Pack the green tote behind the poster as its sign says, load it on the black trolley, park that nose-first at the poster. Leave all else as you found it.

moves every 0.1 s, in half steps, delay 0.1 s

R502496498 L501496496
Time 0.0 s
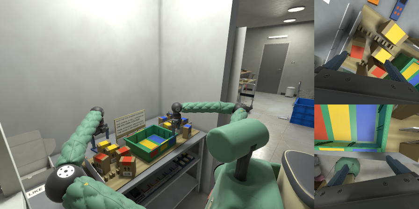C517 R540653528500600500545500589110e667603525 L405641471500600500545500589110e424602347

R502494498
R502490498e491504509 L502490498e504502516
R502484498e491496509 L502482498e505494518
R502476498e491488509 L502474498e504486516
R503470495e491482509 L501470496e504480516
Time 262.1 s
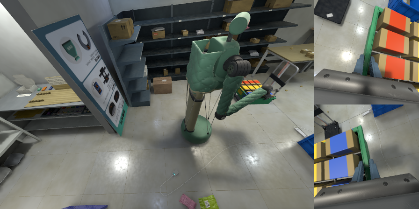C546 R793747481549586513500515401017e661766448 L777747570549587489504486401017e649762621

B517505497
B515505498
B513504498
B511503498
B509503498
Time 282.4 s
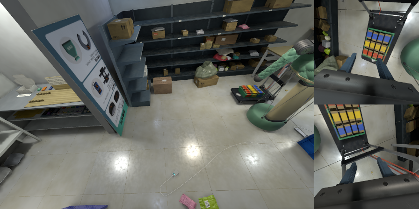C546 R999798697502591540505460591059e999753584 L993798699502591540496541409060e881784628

R498482499e496490499 L498484499e501484506
R498466499e494472498 L498468499e501466506
R497452497e497458500 L498452499e501452506
R497442497e501454506 L498442496e505454507
R498444499e501456506 L497444497e505456507
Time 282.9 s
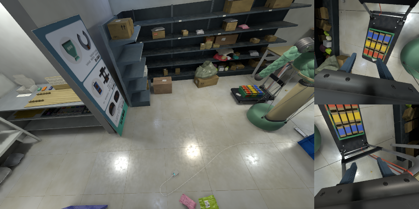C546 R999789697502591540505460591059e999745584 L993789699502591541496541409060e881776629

R498452499e500456503 L498452499e505456504
R498452499e500454503 L498452499e503454503
R498452499e500456503 L498452499e503454503
R498454499e500458503 L498454499e503456503
R498456499e499458502 L498456499e503456503
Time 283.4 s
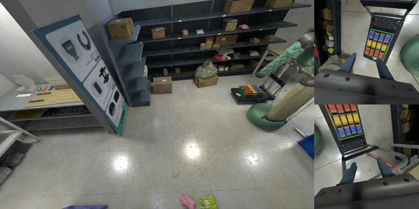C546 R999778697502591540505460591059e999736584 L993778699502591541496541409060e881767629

R498462499e497458500 L498462499e503456500
R498476499e497468500 L498478499e501466498
hold
hold
R497496497 L498496499
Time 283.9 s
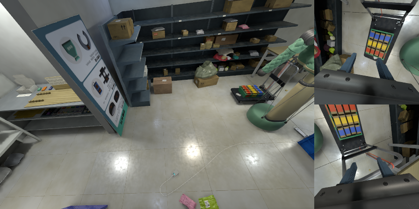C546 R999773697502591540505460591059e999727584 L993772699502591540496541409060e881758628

hold
hold
B500498501
B501493505
B502486512
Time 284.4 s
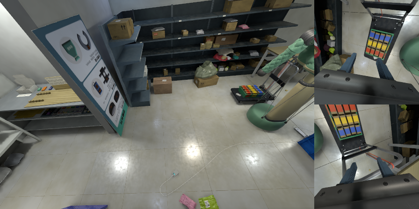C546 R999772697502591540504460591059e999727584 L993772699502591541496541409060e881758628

B502478518
B503470524
B504463529
B505457535
B505454538
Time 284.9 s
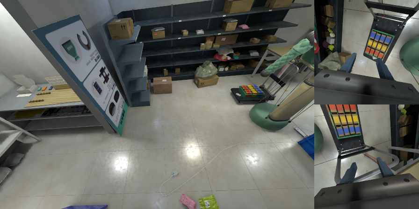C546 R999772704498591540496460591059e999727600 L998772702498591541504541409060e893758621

B506450541
B506448542
B507444545
B507444546
R501498498 B507445544
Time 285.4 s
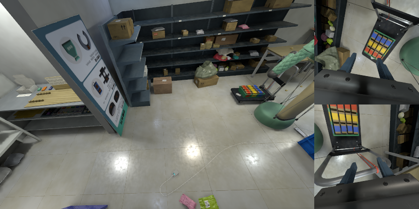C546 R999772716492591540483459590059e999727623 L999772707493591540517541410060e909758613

B507447542
B506451540
B505456536
B504459533
B504466527
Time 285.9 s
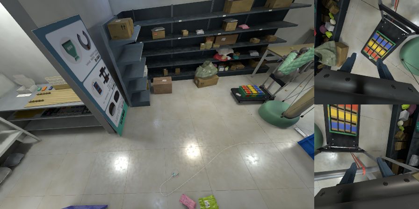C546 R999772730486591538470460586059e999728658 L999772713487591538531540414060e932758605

B503473522
B502480516
B501488509
B500496504
B499497503
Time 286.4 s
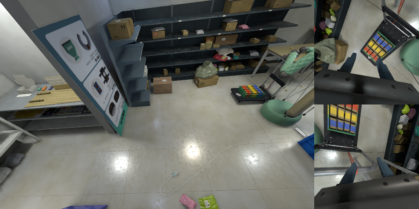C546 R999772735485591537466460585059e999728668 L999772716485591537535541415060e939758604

B497494506
B494489511
B492484516
B489479520
B487475524
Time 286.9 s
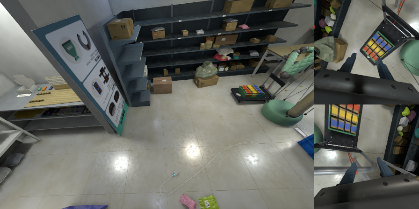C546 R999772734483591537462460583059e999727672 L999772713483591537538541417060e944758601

B486472527
B485468531
B483465534
B481461538
B479457541
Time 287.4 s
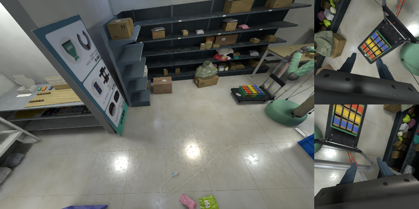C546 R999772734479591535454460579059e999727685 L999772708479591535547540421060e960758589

B478454544
B477452546
B475449549
B474446552
B474444553
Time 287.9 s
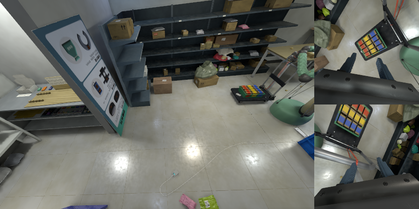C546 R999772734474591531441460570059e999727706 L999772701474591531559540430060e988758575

B473442555
B473442556
B473441557
B472439558
B471438559
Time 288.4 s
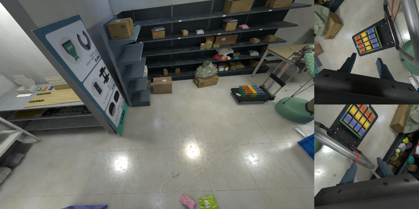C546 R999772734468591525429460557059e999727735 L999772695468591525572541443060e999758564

B471439559
B472440557
B473441556
B473442555
B473443555
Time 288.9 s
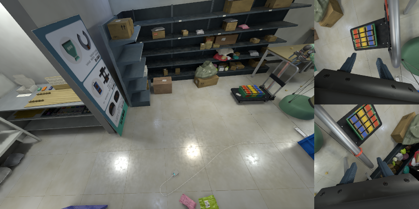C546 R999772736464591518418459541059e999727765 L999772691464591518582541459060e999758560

B474444553
B475445552
B476449549
B476450548
B478454544
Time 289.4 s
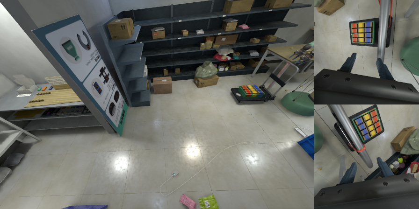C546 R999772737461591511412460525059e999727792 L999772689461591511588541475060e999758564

B480458540
B481461538
B482464535
B484468531
B486472527
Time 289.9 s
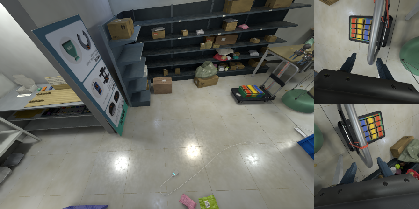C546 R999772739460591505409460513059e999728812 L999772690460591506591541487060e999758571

B488476524
B490480519
B492484515
B495489510
B497494506
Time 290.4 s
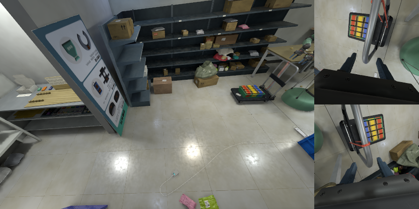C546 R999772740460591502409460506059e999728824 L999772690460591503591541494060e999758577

hold
hold
hold
hold
hold
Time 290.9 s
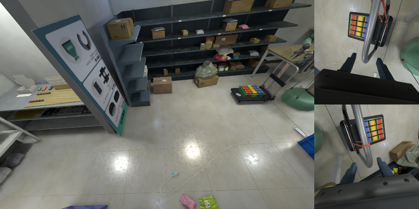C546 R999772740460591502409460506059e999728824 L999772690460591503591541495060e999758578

R497508500 L497510500
R488522498500498500500 L491524498500498500500
R478542498500496500500 L483542496
R473556499 L476556498500496500500
R472560500502498501500 L474562500
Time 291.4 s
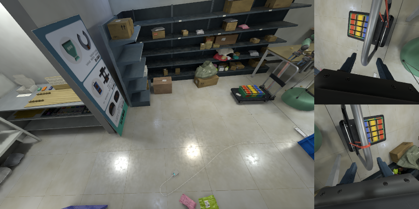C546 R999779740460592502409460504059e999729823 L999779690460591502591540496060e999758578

R474554500 L477556500
R480544499 L481544498
R486532499 L486530499
R494514498 L493514499
hold
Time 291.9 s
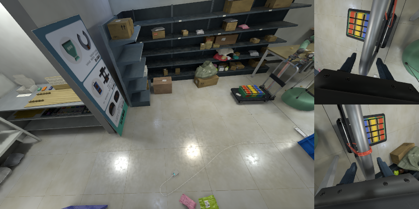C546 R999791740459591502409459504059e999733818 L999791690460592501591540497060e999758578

R503498500
R503498500500500500460 L503498500502500501460
R503498500500500500460 L501498498500500500460
R501496498500500500460 L503498497500500500460
R501496498500500500460 L501496498500500500460
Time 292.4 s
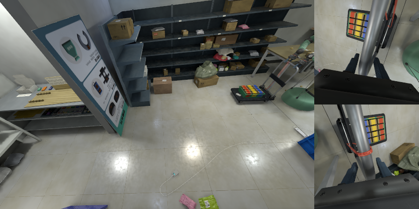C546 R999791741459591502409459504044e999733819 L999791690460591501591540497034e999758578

R501498498500500500467 L507500498500500500474
R503500497
hold
hold
hold
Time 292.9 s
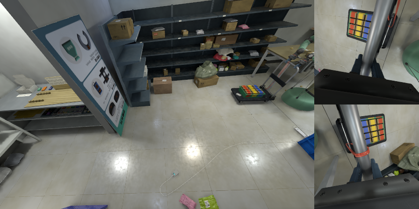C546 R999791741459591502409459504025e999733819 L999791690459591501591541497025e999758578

hold
hold
hold
hold
hold
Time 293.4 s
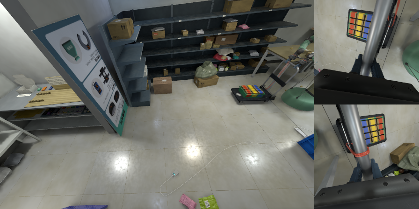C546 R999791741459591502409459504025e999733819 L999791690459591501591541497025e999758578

hold
hold
hold
hold
hold
R502500504500498500500 L502500504
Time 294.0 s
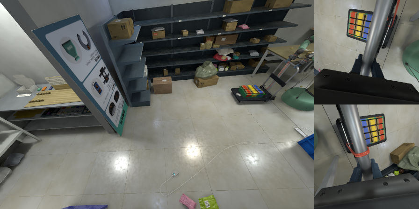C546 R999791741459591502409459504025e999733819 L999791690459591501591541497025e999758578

R501500511500496500500 L504500511500498500500
R498500524500494500500 L507500526500496500500
R496500540500492500500 L508500540500494500500
R493500556501488498500 L511500556500490500500
R491500568503488500500 L511500568500488500500
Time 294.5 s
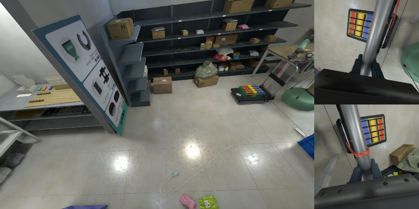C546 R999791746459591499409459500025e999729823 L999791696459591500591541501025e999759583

R488500578503486500500e499450546 L511500578500488500500
R484500583500484500500e498446547 L511500584500486500500
R484500580500484500500 L510500583500488500500
R485500573501486498500 L508500576500488500500
R488500560501490498500 L505500561500492500500
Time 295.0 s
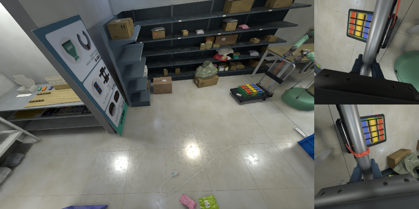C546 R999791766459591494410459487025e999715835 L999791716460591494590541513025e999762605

R491500546501492498500 L502500548500494500500
R494500529 L502500530
R499500517500498500500 L500500518500500500500
R501500508 L499500507
R505500504500500500500
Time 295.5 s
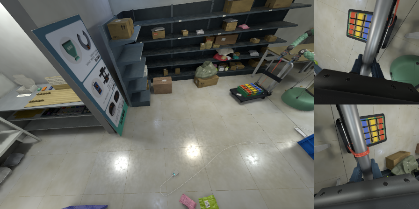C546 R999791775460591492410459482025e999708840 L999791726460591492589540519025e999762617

R504500501 L500500500499502502500
hold
hold
hold
hold
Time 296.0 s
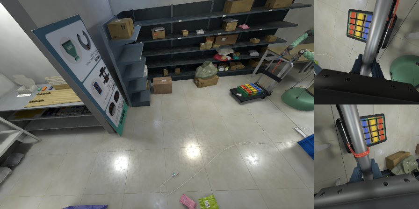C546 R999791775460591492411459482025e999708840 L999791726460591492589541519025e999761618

hold
hold
hold
hold
B501500500
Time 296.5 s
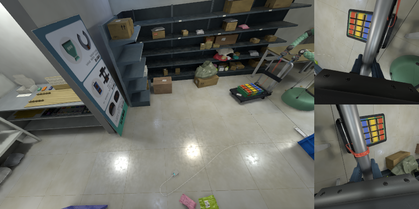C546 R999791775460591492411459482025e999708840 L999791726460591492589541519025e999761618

B504501500
B507502500
B510503500
B513504500
B516505500
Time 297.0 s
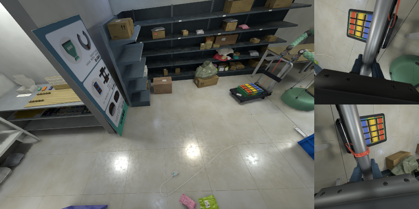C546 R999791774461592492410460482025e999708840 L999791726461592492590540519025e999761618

L495502496 B519506500
B522507500
B525507500
B527508500
B529509500
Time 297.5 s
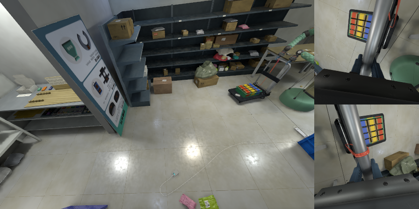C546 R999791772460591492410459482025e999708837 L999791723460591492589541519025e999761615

B532510500
B534510500
B537511500
B539511500
B541512500
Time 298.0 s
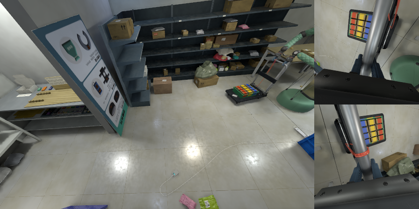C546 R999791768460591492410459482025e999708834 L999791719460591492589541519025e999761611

B542512500
B544513499
B544513499
B546514500
B547514500
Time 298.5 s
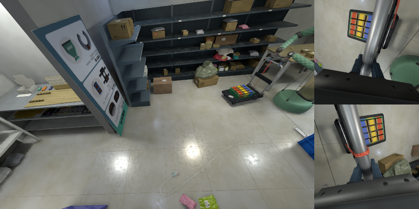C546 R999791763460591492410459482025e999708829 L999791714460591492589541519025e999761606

B549515500
B550515499
B550515499
B551515500
B550515500
